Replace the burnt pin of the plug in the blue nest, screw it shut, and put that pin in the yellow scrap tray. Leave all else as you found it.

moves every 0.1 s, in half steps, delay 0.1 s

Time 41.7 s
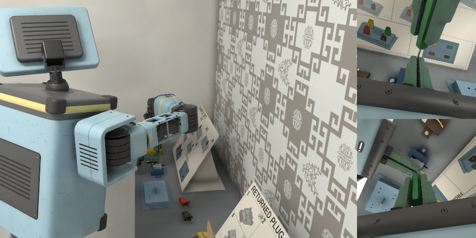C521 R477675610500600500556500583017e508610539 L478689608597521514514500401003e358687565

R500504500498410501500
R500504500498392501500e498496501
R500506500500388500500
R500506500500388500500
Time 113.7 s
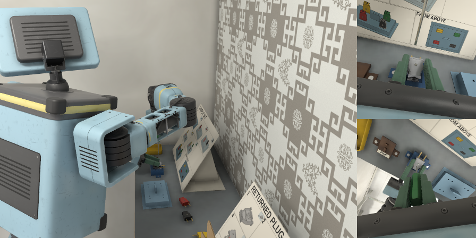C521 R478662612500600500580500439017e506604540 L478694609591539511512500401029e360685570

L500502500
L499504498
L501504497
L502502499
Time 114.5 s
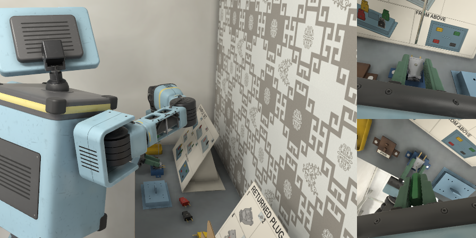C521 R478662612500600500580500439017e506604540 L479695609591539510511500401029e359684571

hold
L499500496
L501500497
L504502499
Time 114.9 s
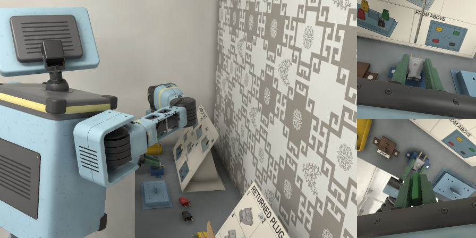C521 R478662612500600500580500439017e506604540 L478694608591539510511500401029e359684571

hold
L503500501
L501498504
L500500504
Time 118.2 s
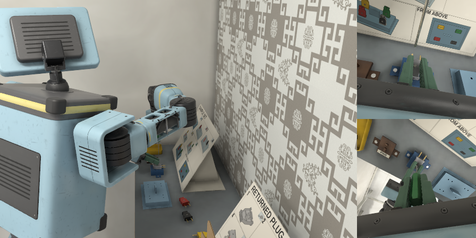C521 R478662612500600500580500439017e506604540 L478693609586550510512500401013e362683572

L500518500
L500516500
L497520499
L497524499
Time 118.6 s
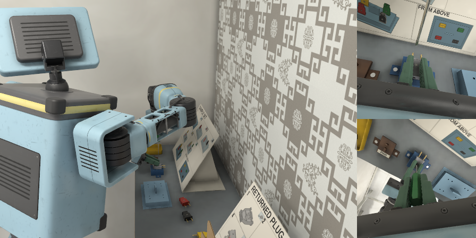C521 R478662612500600500580500439017e506604540 L478694609587549511512500401013e362683572

hold
L497524499
L498522501
L497512499
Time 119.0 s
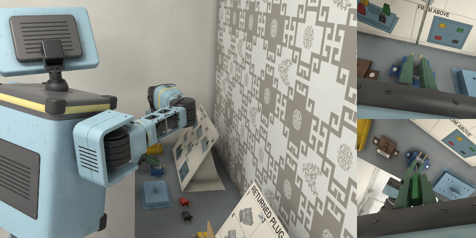C521 R478662612500600500580500439017e506604540 L478695609587548511512500401013e362684572

R501500502 L496500500500500504511
R501516497 L484488498
R500532494 L473478496500498500523
R496542491 L461480494501498497500
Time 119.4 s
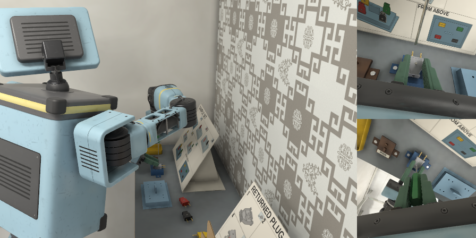C521 R478665612500600500579500439017e507606540 L475693608586549511512500401031e359684571

R496538491 L456492492500498496500
R498524494 L470500495
R500508500
hold
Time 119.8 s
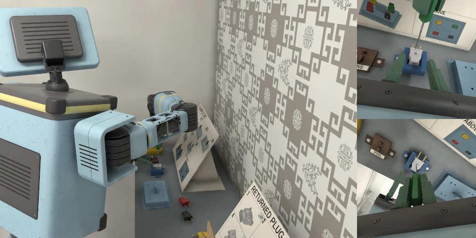C521 R477671610500600500580500439017e508609539 L468691607587547512514500401043e353685569

R500502500
R499502498500498500500
R499502498500478500500
R499504498500454500500
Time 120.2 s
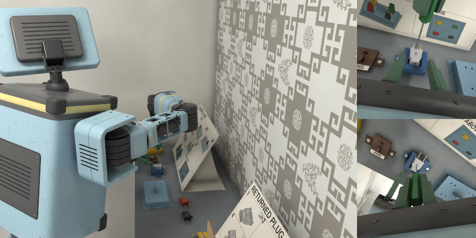C521 R477671610500600500580501440017e508609539 L468691607587547512514500401043e353685570

R499506498500436500500
R499506496498426501500
R499506496498432501500
R499504498500448500500
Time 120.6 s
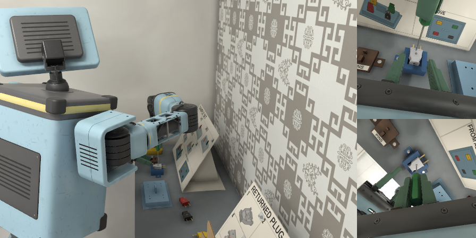C521 R477672610500600500599500487017e508610539 L468691607587547512514500401043e353685570

R499502498500472500500
hold
hold
R500502500500500500500
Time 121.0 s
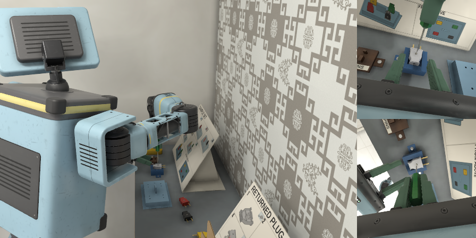C521 R477673609500600500600500505017e508610539 L468691607587547512514500401043e353685570

hold
hold
R500502500
R502506499
R502508499
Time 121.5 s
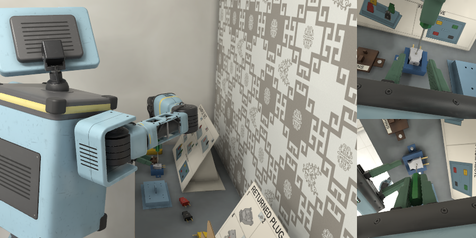C521 R477673609500600500600500505017e508610539 L468691607587547512514500401043e353685570

R502506499
hold
hold
R501504502 L520496503502500484487
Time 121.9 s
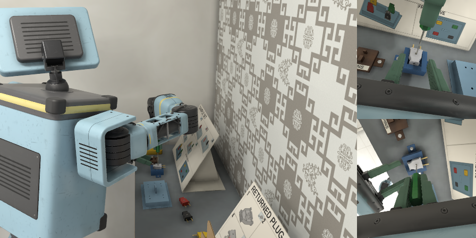C521 R477674609500600500600500505017e508610539 L468691607587547512514500401043e353685570

R500504504 L541488505504502468473
R500502506 L548486507505502464500
R501502508 L542486509504500466500
L524492506503498480500
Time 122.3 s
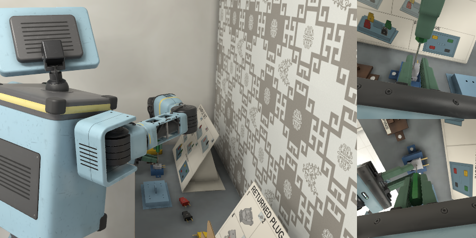C521 R477674610500600499600500505017e507610540 L477689608596527512513500401016e355685570

hold
R499502498
R499504496
hold
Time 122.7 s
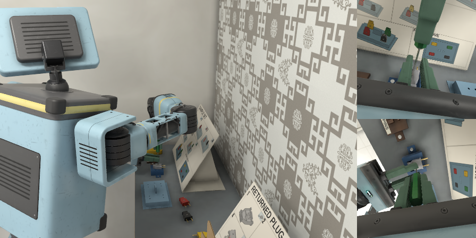C521 R477674610500600500600500505017e507611540 L479688609597521514514500401016e356685570

hold
L501500502500500500497
L501500502500500500496
hold
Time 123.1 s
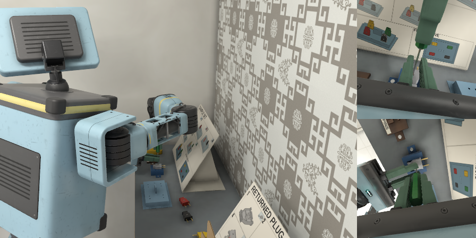C521 R477674610500600500600500505017e508611539 L479688609597521514514500401012e355685570

L500500500500500500497
hold
L500500500500500500497
hold
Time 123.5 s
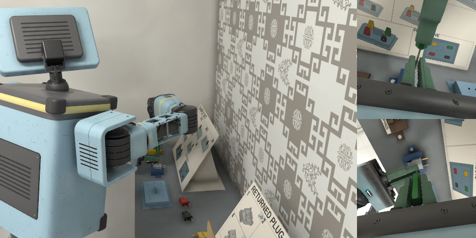C521 R477674610500600500600500505017e508611539 L479688609597521514514500401003e356685570

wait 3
R500502500
R500500500500500500510
R500500500500500500508
hold
hold
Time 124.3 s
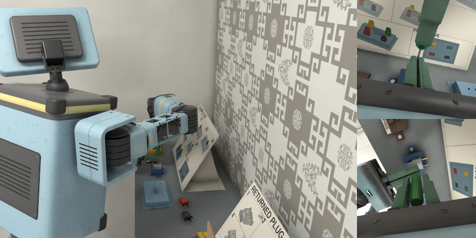C521 R477674610500600500600500505025e508611539 L479688609597521514514500401002e356685570

hold
R498502501
hold
R500502500
R500500500500500500474
hold
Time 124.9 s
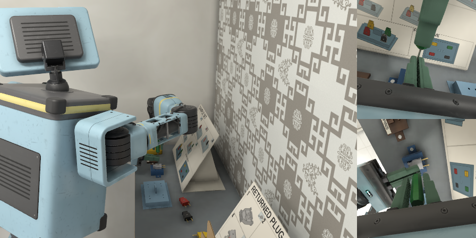C521 R477675610500600500600500505025e508611539 L479688609597521513514500401002e355685570

hold
hold
R500502500500508500500
R500502500500546500500
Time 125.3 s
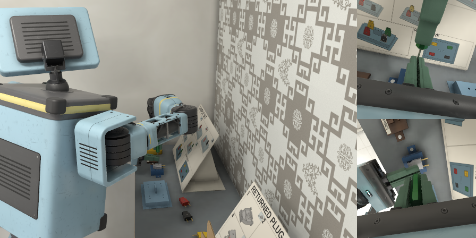C521 R477675610500600500600500505017e508611539 L479688609597521513514500401002e355685570

R500504500500588500500
R500504500500606500500
R500504500500610500500
R500504500500612500500e498496501
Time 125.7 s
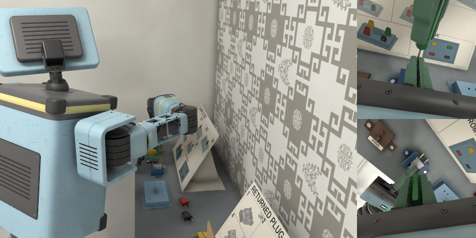C521 R477675610500600500588500452017e507611539 L479688609597521513514500401002e355685570

R500504500500612500500
R500504500500610500500
R500504500500610500500
R500504500500612500500
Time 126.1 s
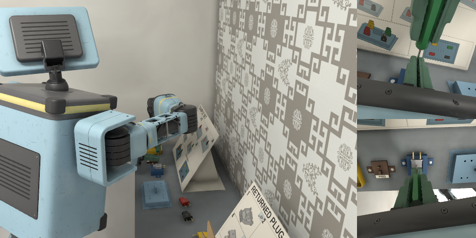C521 R477675610500600500512500401017e507610539 L479688609597521514514500401002e356685570

R500504500500612500500
R500504500500610500500
R500504500500610500500
R500504500500612500500
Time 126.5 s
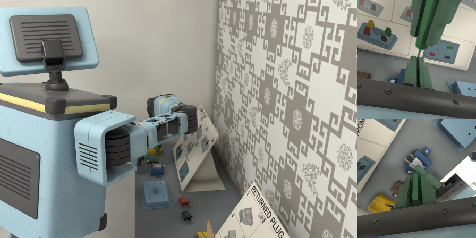C521 R477675610500600500434500425017e507610539 L479688609597521514514500401003e356685570

R498504501500612500500
R498504501500612500500
R500504500502610499500
R501504502502610499500e502496499
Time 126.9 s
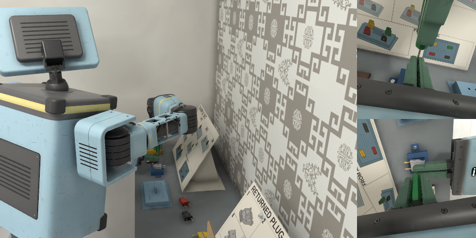C521 R477675610500600500400500500017e507611539 L479688609597521514514500401003e356685570

R501504502500612500500
R501504502500612500500
R501504502502610499500
R501504502502610499500
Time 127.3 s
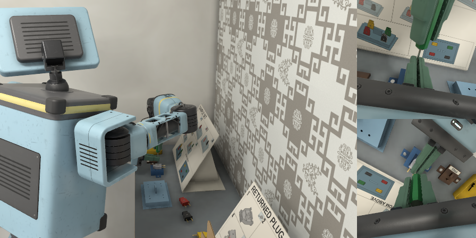C521 R477675610500600500426500568017e507610540 L479688609597521514514500401003e356685570

R501504502500612500500
R501504502500612500500
R500504500502612499500
R500504500502610499500
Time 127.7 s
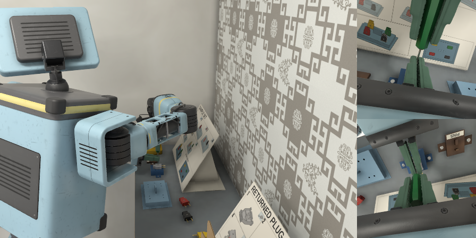C521 R477675610500600500512500599017e507610539 L479688609597521513514500401003e356685570

R501504502500602500500
R501504502500564500500e498496501
R500504500500524500500
hold
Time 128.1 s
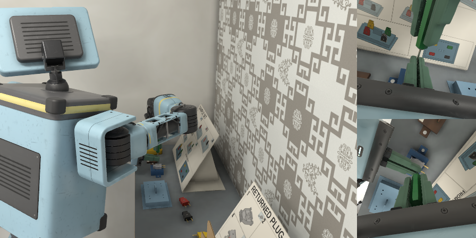C521 R477675610500600500566500575017e507610540 L479688609597521513514500401002e356685570

hold
R500502500
R500500500500498500510
R500500500500498500508
hold
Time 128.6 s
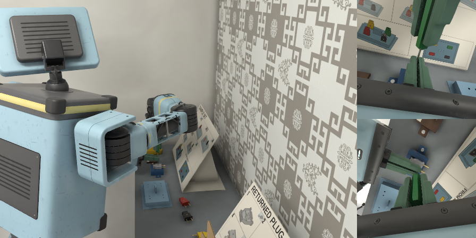C521 R477675610500600500566500575027e507609540 L479688609597521513514500401002e355685570

hold
R500500500500492500500
R500500500500452500500
R500500500500410500500
